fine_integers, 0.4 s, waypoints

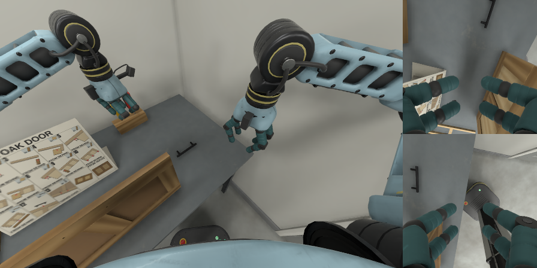R 339 -149 365, 0 -1 -100, -70 -71 0, 35, tips 18 -26 131, 19 26 131, -19 26 131, -19 -26 131. L 479 207 360, 0 0 -100, -64 -77 0, 24, tips 18 20 110, 19 -20 109, -19 -20 110, -19 20 109. Base. Camera 131 -9 664, 62 -6 -78, -10 -99 0
33917,-14920,36462,28977,-11931,97,3521,1848,-2573,13080,1857,2568,13079,-1857,2623,13084,-1857,-2572,13115,47891,20717,35983,-29541,10661,24,2403,1837,2015,10950,1857,-2008,10911,-1857,-1997,10955,-1857,1966,10919,0,0,0

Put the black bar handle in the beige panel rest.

33864,-14897,36487,28965,-11923,123,3518,1847,-2645,13091,1857,2572,13073,-1857,2713,13068,-1857,-2681,13071,47842,20744,36009,-29548,10660,-9,2428,1837,2032,10958,1857,-2025,10948,-1857,-1988,10965,-1857,1992,10933,2301,-2705,-1869
